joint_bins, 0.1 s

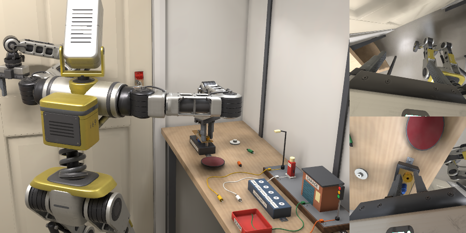R joints 88 76 -93 110 -92 85 150, 390 -366 74, 0 0 -100, -89 45 0, 31. L joints 100 -15 58 138 -123 -104 -131, 168 384 245, 0 0 -100, 0 -100 0, 110. Torso joints 359. Base. Camera -1456 -842 846, 89 30 -34, 32 -95 1

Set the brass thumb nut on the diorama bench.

128 128 128 128 128 128 129 0 128 128 128 128 128 128 128 255 128 128 128 128
